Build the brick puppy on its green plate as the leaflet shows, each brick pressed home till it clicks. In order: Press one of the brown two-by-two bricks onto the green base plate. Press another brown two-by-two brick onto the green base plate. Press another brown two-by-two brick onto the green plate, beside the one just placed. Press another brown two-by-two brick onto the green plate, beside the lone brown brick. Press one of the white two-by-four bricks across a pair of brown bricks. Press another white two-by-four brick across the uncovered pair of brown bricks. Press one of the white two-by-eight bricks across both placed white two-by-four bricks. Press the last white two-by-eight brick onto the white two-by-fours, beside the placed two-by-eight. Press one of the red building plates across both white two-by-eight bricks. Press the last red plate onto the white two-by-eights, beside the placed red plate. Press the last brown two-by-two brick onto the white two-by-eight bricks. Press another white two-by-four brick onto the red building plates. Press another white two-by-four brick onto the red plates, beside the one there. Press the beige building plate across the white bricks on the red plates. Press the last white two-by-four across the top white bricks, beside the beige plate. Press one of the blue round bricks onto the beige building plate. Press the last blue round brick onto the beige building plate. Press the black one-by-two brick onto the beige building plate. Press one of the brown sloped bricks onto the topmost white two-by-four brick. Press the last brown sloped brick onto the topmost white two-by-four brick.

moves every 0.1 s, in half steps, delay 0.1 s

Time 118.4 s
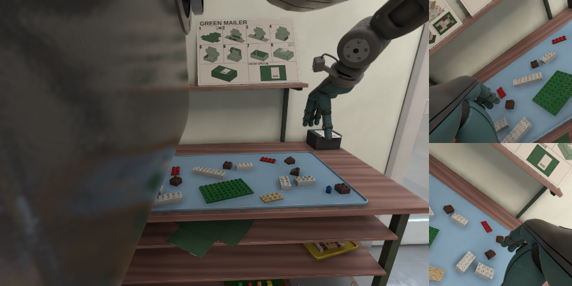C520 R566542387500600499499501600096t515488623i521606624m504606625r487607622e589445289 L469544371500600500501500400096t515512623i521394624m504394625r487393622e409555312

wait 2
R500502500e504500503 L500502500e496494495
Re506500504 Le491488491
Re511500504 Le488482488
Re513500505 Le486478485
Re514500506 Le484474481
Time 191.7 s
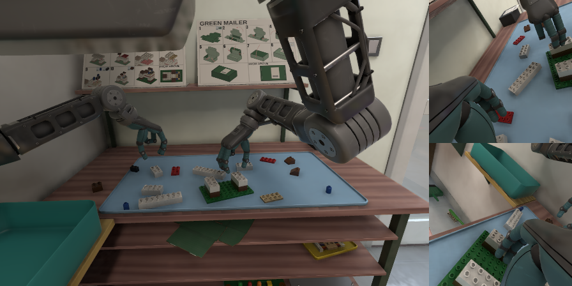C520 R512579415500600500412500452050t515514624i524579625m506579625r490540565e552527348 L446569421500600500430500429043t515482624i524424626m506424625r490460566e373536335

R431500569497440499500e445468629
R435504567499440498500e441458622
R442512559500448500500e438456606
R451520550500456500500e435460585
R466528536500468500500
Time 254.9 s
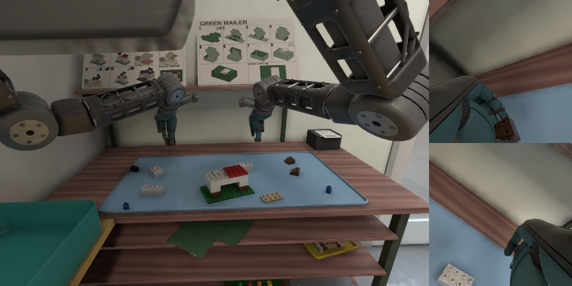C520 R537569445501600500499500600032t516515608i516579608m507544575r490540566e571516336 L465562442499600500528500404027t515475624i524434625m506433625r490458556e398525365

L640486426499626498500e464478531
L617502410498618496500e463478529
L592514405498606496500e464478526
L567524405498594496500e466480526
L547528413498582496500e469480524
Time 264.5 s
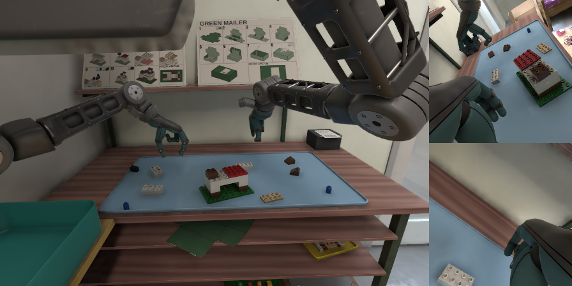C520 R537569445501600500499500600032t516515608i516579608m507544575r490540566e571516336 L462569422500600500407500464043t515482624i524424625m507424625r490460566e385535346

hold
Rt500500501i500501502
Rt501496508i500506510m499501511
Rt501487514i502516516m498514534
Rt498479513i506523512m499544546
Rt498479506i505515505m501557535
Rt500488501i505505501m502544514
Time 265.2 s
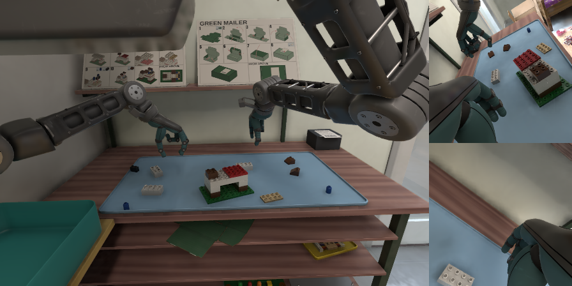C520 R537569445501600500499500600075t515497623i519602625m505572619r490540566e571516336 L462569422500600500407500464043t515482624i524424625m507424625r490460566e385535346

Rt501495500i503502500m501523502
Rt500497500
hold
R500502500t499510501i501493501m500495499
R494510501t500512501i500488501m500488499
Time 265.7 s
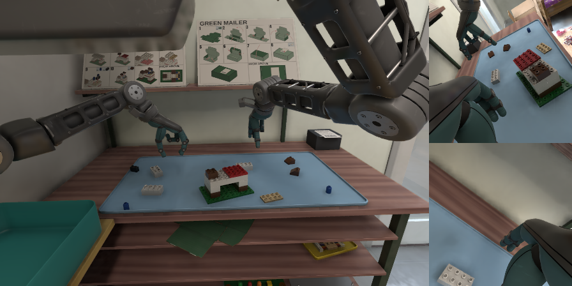C520 R537569445501600500499500600096t515488623i523605625m506606626r490540566e571516336 L462569422500600500407500464043t515482624i524424625m507424625r490460566e385535346

R487522500t500514501i500487500m500489500
R478538500501498502500i500489499m500488500
R472550498501496502500t500506500i500489500m500488500
R470556499500494500500t500501498i500494500m500488500
R470552499t500502498i500494500m500495500
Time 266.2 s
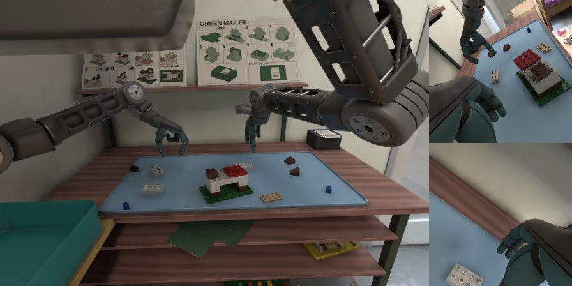C520 R533575445500600500498500600067t515505626i523586625m506588625r490540566e567519336 L462569422500600500407500464043t515482624i524424625m507424625r490460566e385535346

R478544500502496499500t500510500i500495500m500495500
R484536499t500504500i500497500m500498500
R490524498t500514499i500492499m500491498r500501498
R496512500t499500500i500499500m500499500r500500501
Rt500513499i500494500m500494499r500500499
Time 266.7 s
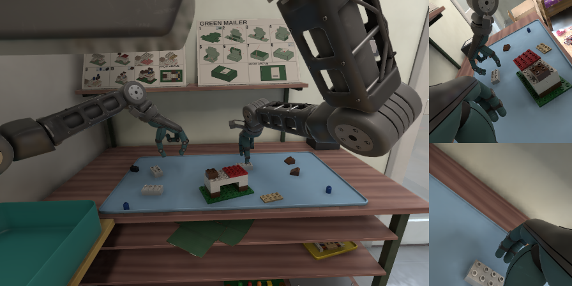C520 R527586444500600501495500600045t515516624i523576625m506576624r490541565e562523337 L462569422500600500407500464043t515482624i524424625m507424625r490460566e385535346

Rt500499500i500503501m500503501r500500501
R500500500t500498500
hold
hold
R499510503498500501500
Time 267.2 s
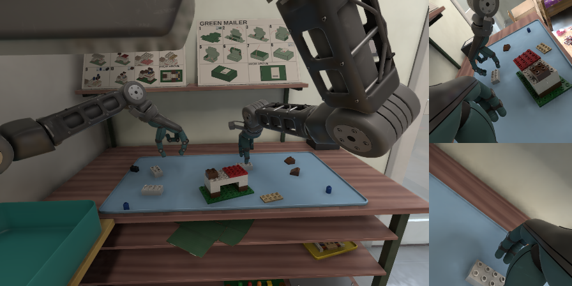C520 R527586445500600501495499600049t515515624i523578626m506579625r490540566e562523337 L462569422500600500407500464043t515482624i524424625m507424625r490460566e385535346

R498518505498498501500
R498530505
R497534504
R498530501
R500518500
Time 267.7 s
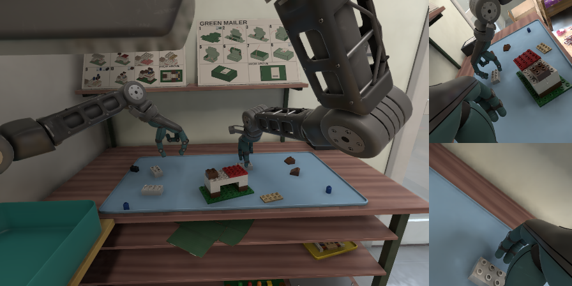C520 R527592445500600500494500600049t515515624i523579626m506579625r490541566e560525338 L463569422500600500407500464043t515482624i524424625m507424625r490460566e385535346

hold
hold
hold
R500504500t500506500i500494500m500495500
R500506500
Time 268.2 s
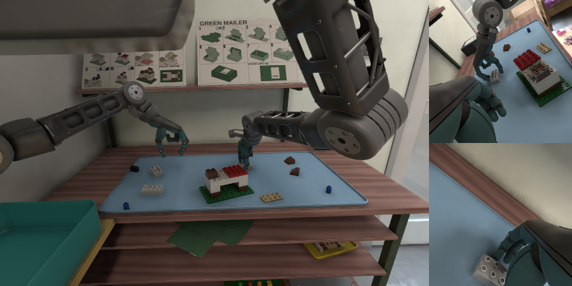C520 R527594445500600500494500600047t515516624i523577626m506578625r490540566e559525338 L462569422500600500407500464043t515482624i524424625m507424625r490460566e385535346

Ri500494500m500495500
Rt500504500i500494500m500495500
Rt500504500i500494500m500495500
Rt500504500i500494500m500495500
Rt500504500i500494500m500495500
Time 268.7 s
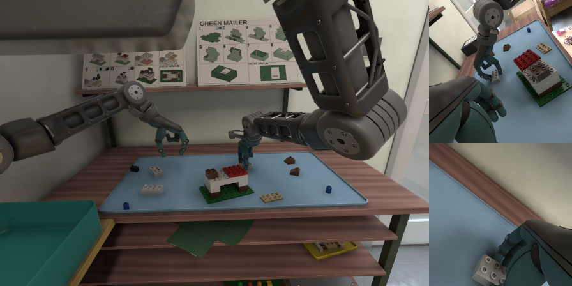C520 R527594445500600500494500600031t515523624i523568626m506570625r490540566e559525338 L462569422500600500407500464043t515482624i524424625m507424625r490460566e385535346

Rt500499500i500499500m500495500
Rt500502500i500497499m500499500
Rt501509498i500495498m500498499r500500499
Rt501515497i499493498m500497498r500500497
Rt502517496i499492498m500495498
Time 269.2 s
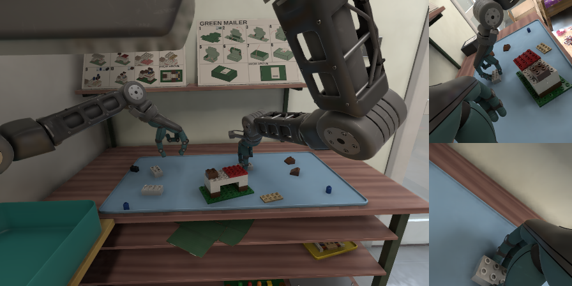C520 R527594445500600500494500600028t515524624i524565626m506567625r490541565e559525338 L462569422500600500407500464043t515482624i524424625m507424625r490460566e385535346

Rm500494498r500500497
R500492500i499491498r500500497
R500478500
R499458498r500500497
R497440495
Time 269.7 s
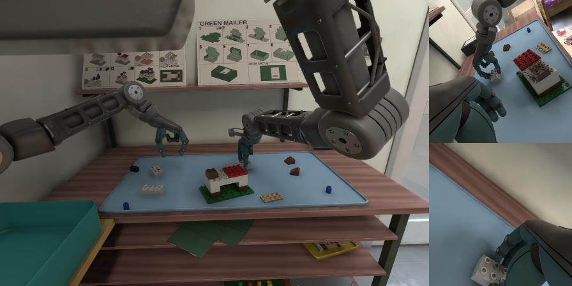C520 R527590445500600500494500600027t515524624i524566626m506567625r490541560e560524338 L462569422500600500407500464043t515482624i524424625m507424625r490460566e385535346

R493424486500496500500r500501497
R489414472500492500500
R482418453500488500500
R473432435498484501500r500501499
R465454419498480501500
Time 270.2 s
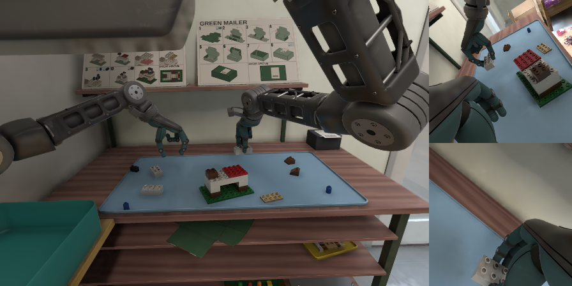C520 R523571437500600500487500599027t515524624i524566626m506567625r490542557e569518332 L463569422500600500407500464043t515482624i524424625m507424625r490460566e385535346

R463476409500478500500
R464494411500478500500
R469506422498480501500
R477514442498486501500
R483522461500490500500
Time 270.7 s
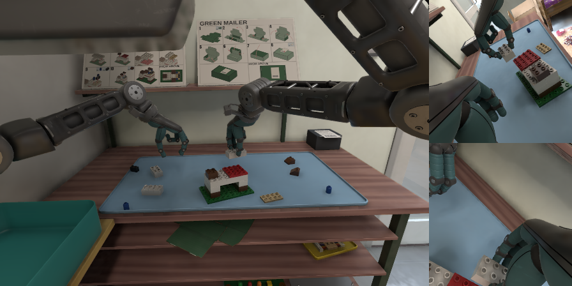C520 R515569417500600500470500595027t515524624i524566626m506567625r490542556e576511321 L463569422500600500407500464043t515482624i524424625m507424625r490460566e385535346

R490524478
R496518491
R500510500
hold
R500502500
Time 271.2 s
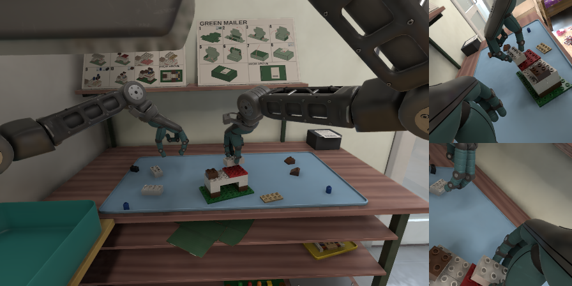C520 R514573414500600500468500595027t515524624i524566626m506567625r490542556e575512319 L462569422500600500407500464043t515482624i524424625m507424625r490460566e385535346

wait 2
R496506497500504500500
R495512494498506501500
R494514492498506501500
R498512496500502500500
R500510500
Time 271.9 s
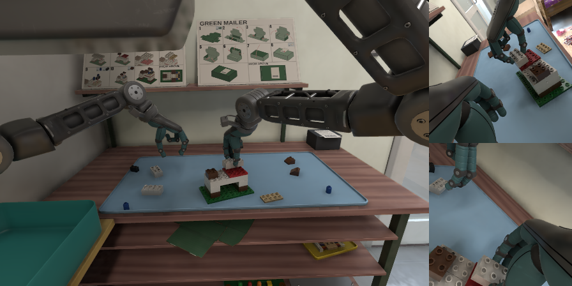C520 R513575413499600499471500596027t515524624i524566626m506567625r490542556e573514317 L462569422500600500407500464043t515482624i524424625m507424625r490460566e385535346

R500508500
hold
hold
R499506498t503524493i498486496m499490496
R500510496t505533488i497481494m499485494
R501514493t505534487i497481493
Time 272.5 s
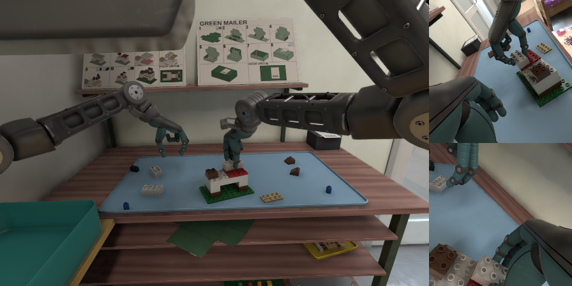C520 R513576413500600500471500596026t515525624i524565626m506566625r490542556e573514317 L463569422500600500407500464043t515482624i524424625m507424625r490460566e385535346

R500518491t505535487m500485494r500501499
R499522489i497481493
R501524488
R500524487
R499524485
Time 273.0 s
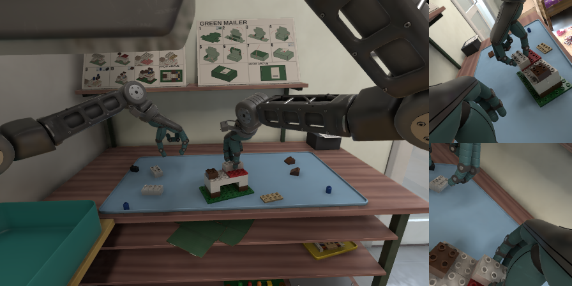C520 R513577413499600501471499596025t515525624i524565626m507566625r490543556e573514316 L463569422500600500407500464043t515482624i524424625m507424625r490460566e385535346

Rt503534487
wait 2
L496500495
L487498495e500504491
L468498493499500498500e498508479
L444496489497500495500e496510464
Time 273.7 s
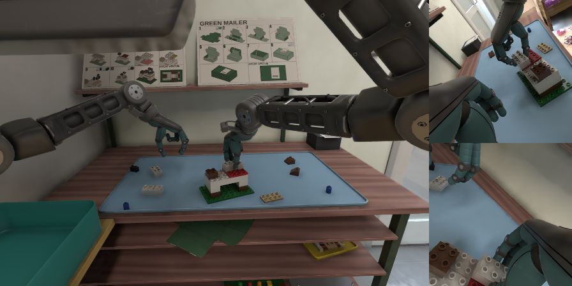C520 R513577413499600501471498596025t515526624i524565626m507567625r490543556e573514316 L461568422500600500407500464043t515482624i524424625m507424625r490460566e385535344

L418496486497498495500e492512451
L395498480e491512440
L377502471499500498500e489512432
L366504463e487510428
L363506455e487506428
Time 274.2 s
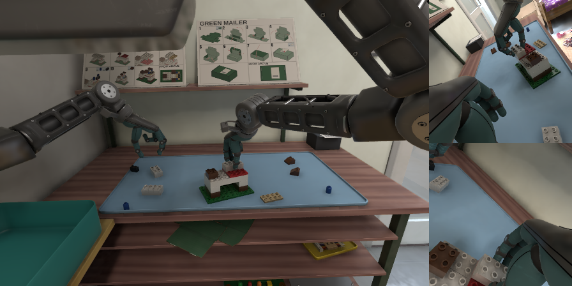C520 R513577413499600501471498596025t515526624i524566626m507567625r490543556e573514316 L437568418504600499407503464043t515482624i524424625m507424625r490460566e382538328

L371506449500500504500e489502432
L386504448501500506500e491500440
L409504455501500506500e491500453
L438502468500502504500e494498470
L466500481e496498487
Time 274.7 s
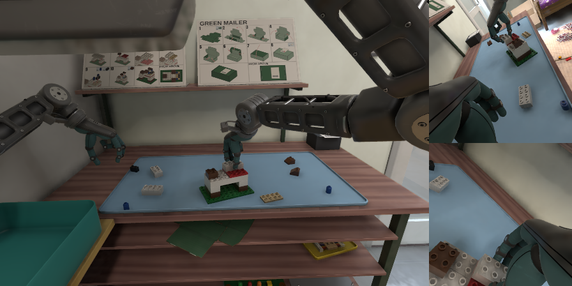C520 R513577413499600501471498596025t515526624i524566626m507567625r490543556e573514316 L409569408501600501407501464043t515482624i524424625m507424625r490460566e379538314

L489500492499500503500
hold
hold
L498500496
hold
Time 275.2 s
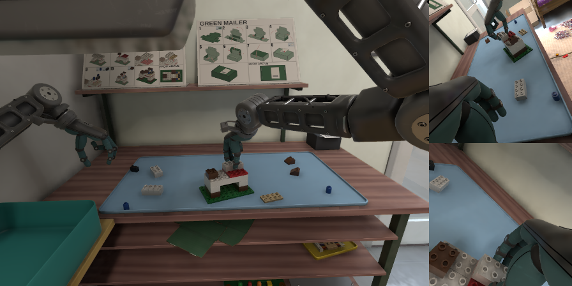C520 R513577413499600501471498596025t515526624i524566626m507567625r490543556e573514316 L407569407500600500407500464043t515482624i524424625m507424625r490460566e379538314

hold
L499502494
L497502490
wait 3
R499514494t502524492i498486496m499489496
R500504500t501507498i499496499m500496499
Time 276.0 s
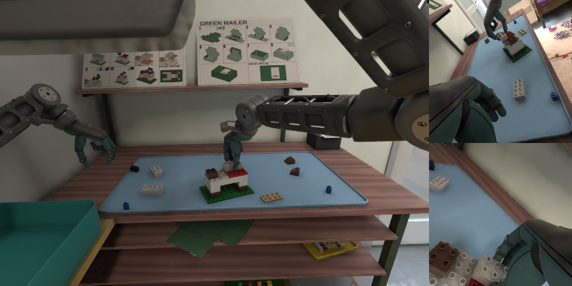C520 R513577413499600501471498596025t515526624i524566626m507567625r490543556e573514316 L407569406500600500407500464043t515482624i524424625m507424625r490460566e379538313

R500502500t500499500i500501500m500501500
R500500500t500497500i500504500m500503500
R499492498t500496500i500507500m500505500
R497478499t500484500i500518499m500519500r500498505
R496466502t500475500i500526499m500525500r500499505
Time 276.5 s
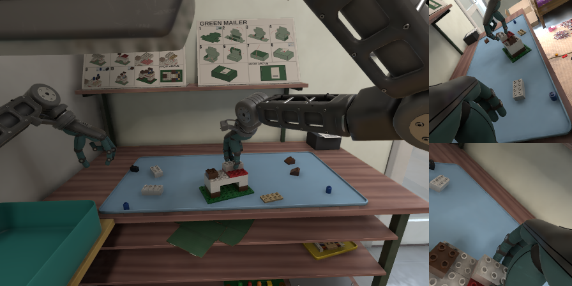C520 R513576413500600500471500596036t515521624i524572626m507572625r490543556e573514317 L406569406500600500407500464043t515482624i524424625m507424625r490460566e379538313

R491464504t500481500i500520500r500499505
R467468514500496500500i500509500r500499505
R438478523500494500500r500499505
R409488537500492500500r500499504
R396498542500490500500
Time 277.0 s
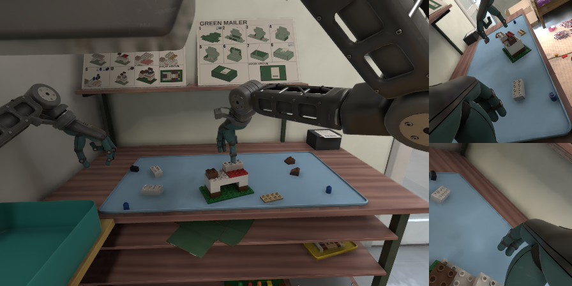C520 R504569416500600500468500595081t515499624i524595626m507595625r490541565e568519324 L407569406500600500407500464043t515482624i524424625m507424625r490460566e379538313

R389502542500490500500
R391506542500490500500
R391516542498490501500
R394526543498490501500
R396536542500490500500
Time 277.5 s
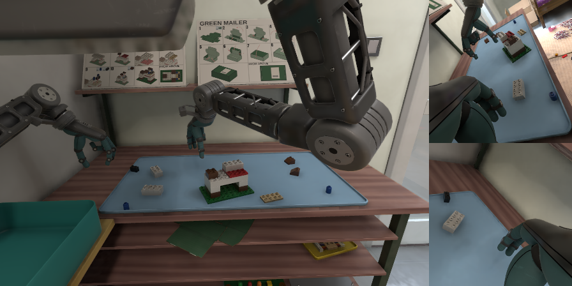C520 R477570427500600499460501592081t515499624i524595626m507595625r490540566e547531341 L407569406500600500407500464043t515482624i524424625m507424625r490460566e379538313

R398542541500490500500
R398546538500490500500
R403544538500490500500
R412540534500492500500e432496548
R427536529500494500500e453486554
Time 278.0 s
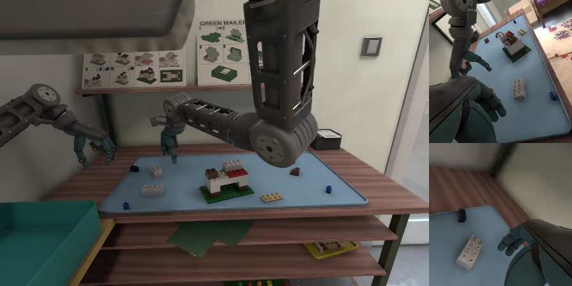C520 R452581437500600498452502588081t515499624i524595626m507595625r490540566e527533354 L406569406500600500407500464043t515482624i524424625m507424625r490460566e379538313

R444530523502496499500e465486543
R460524517501496502500
R475516508
R488510503
R498506501
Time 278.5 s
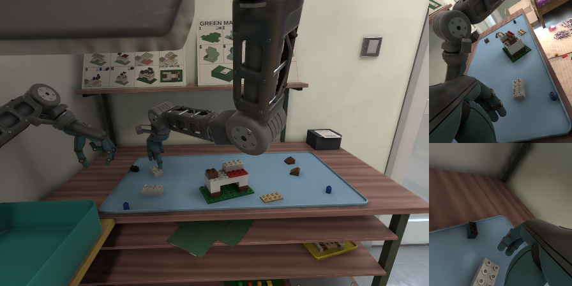C520 R440587442500600498449502586081t515499624i524595626m507595625r490540566e520531361 L406569406500600500407500464043t515482624i524424625m507424625r490460566e379538313

hold
hold
R500508496502500499500
R500518491504498498500
R502530490
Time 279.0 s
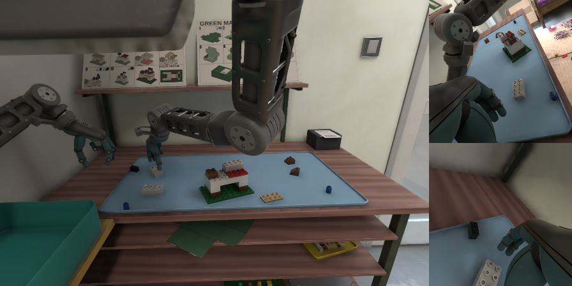C520 R440589441501600499449501586081t515499624i524595626m507595625r490540566e520532360 L407569406500600500407500464043t515482624i524424625m507424625r490460566e379538313

R502534495
R502528499
R499516498501500502500
hold
R500502500
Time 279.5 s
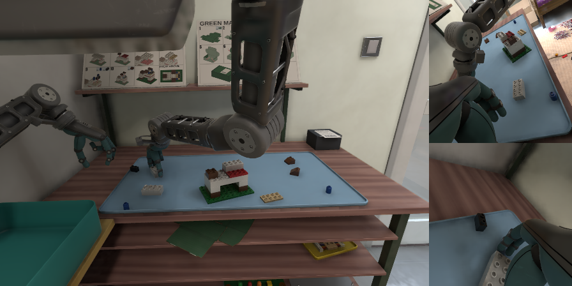C520 R440595440500600500449500586081t515499624i524595626m507595625r490540566e520532359 L406569406500600500407500464043t515482624i524424625m507424625r490460566e379538313

hold
hold
hold
R500502500t500506500i500495500m500495500
R500504500
Rt500506500i500496500m500495500
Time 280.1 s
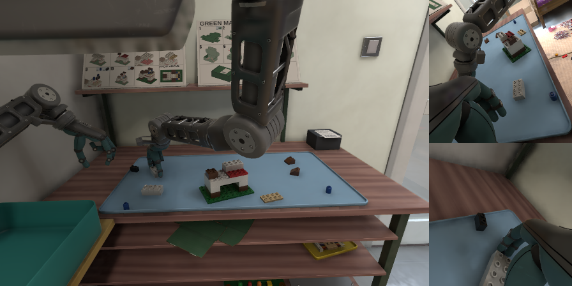C520 R440595441500600500449500586075t515502624i524592626m507592625r490540566e519532359 L407569406500600500407500464043t515482624i524424625m507424625r490460566e379538313

Rt500505500i500495500m500495500
Rt500505500m500495500
Rt500505500i500495500m500495500
Rt500505500i500495500m500495500
Rt501500500i500495500m500499500
Rt500504500i499499500m500499500
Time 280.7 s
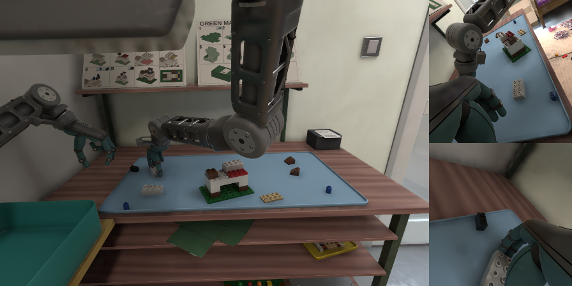C520 R440595441500600500449500586061t515508624i524584626m507584625r490540566e519532359 L407569406500600500407500464043t515482624i524424625m507424625r490460566e379538313

Rt501511500i499498500m500497500r500500498
Rt501517499i499495500m500494499r500500497
Ri500493500r500500497
Ri500492500m500492499r500500497
R500492500t500514499r500500497
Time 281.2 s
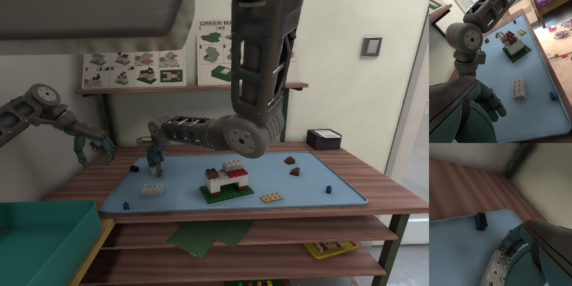C520 R440595441500600500449500586059t515510624i524584626m507584625r490540562e519532359 L407569406500600500407500464043t515482624i524424625m507424625r490460566e379538313

R500476500r500500497
R507456497500506500500t500515499r500500497
R520438490500516500500e524502490
R543434479500530500500r500501497e538506477 L500500500
R568440467500544500500e543512455
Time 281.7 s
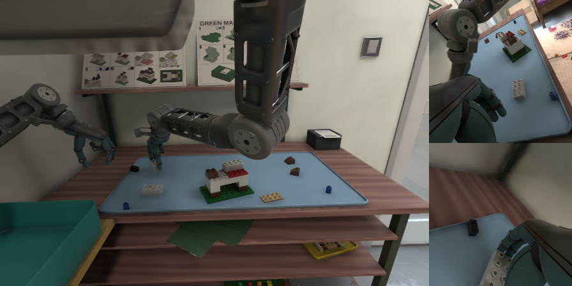C520 R444584439500600500458500591059t515510624i524584626m507584625r490541558e524533357 L406569406500600500407500464043t515482624i524424625m507424625r490460566e379538313

R586450456500556500500e537518435
R591456454500560500500r500501499
R592460456499562498500
R593462457499562498500
R592466456499562498500
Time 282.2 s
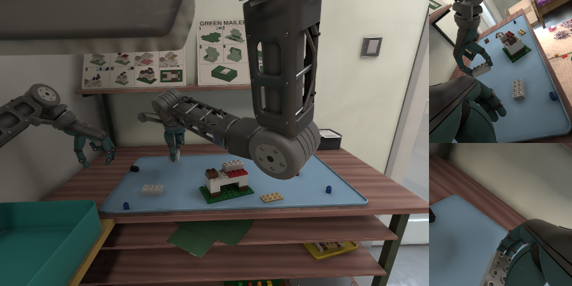C520 R467572428500600500507500600059t514510624i524584626m507584625r490542556e531536340 L406569406500600500407500464043t515482624i524424625m507424625r490460566e379538313

R591470454499562498500
R592478456499562498500
R592486456500562500500e507502450
R592494456500562500500e507500450
R594498455499562498500e503498452
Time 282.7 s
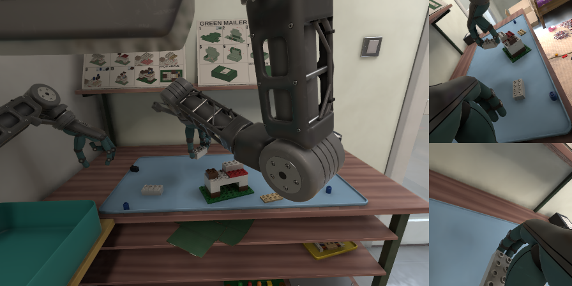C520 R490567416499600501557500582059t514510624i524584626m507584625r490542556e533537326 L406569406500600500407500464043t515482624i524424625m507424625r490460566e379538313

R592502456497562499500
R590504456497560499500
R585506459499556498500
R576512463499550498500
R558520472500538500500
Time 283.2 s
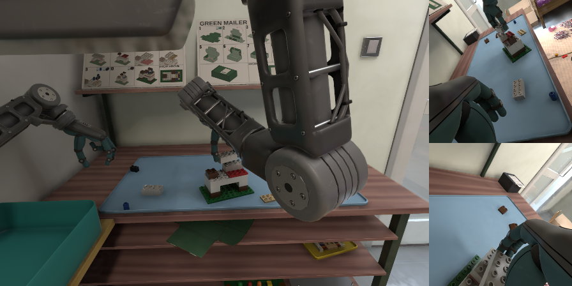C520 R509567406500600500588500548059t514510624i524584626m507584625r490542556e532537317 L407569406500600500407500464043t515482624i524424625m507424625r490460566e379538313

R539530483500526500500t502515498m499492499r499501500
R521530492499514498500
R507524497
R500512500
hold
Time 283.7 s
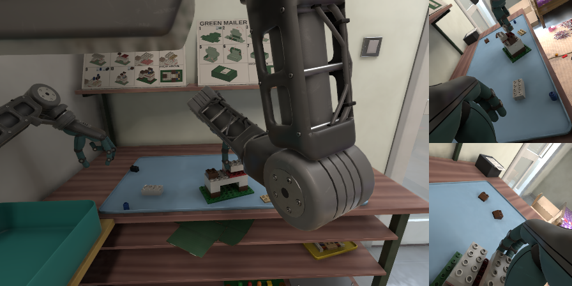C520 R517573403500600500594500533059t515510624i524584626m506584625r489543556e530536312 L406569406500600500407500464043t515482624i524424625m507424625r490460566e379538313

hold
hold
R497506504500498500500
R495512509e506500508
R494514512501498502500e504502509
R496510511t500515499
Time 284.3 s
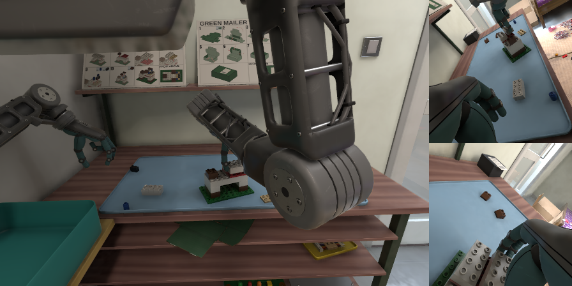C520 R516575404500600500594500534059t515510624i524584626m506584625r489543556e531537313 L406569406500600500407500464043t515482624i524424625m507424625r490460566e379538313

R498508505
R499506503
R500504500
hold
hold
R501506497t501525497i499488499m500489498
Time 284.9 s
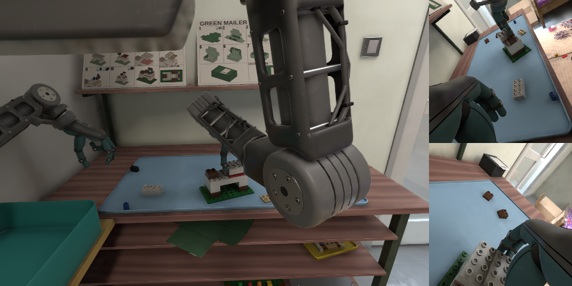C520 R516577405500600500594500534059t515510624i524584626m506584625r489543556e530537313 L406569406500600500407500464043t515482624i524424625m507424625r490460566e379538313

R500510496t502535493i499483498m500484497
R501514493t502536493i499483498m500483497
R500518491t502537492i499482498m500483497
R499522489
R499522489t503537492
R500524487
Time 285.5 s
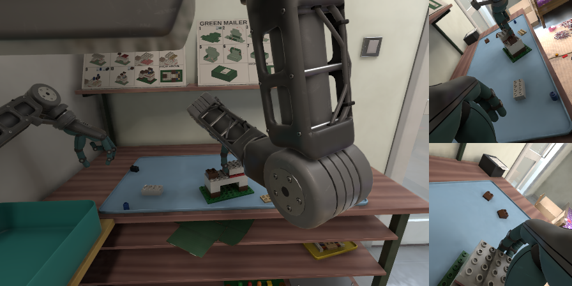C520 R516577405500600501594500534058t515511624i524583625m507583625r489543556e530537312 L407569406500600500407500464043t515482624i524424625m507424625r490460566e379538313

hold
hold
R499526489
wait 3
R500526487
R499528485
R499530485
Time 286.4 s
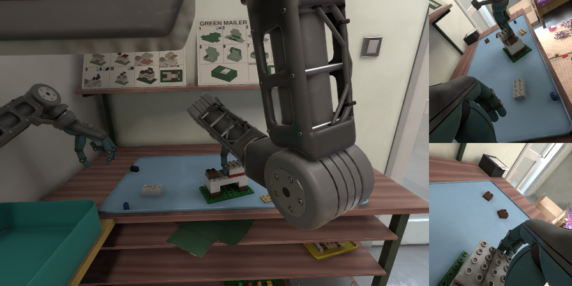C520 R516577405499600502594500534058t516511624i525583625m507583625r489543556e530536312 L407569406500600500407500464043t515482624i524424625m507424625r490460566e379538313

hold
R499532485
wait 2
R498518492
R499506498
R499506503
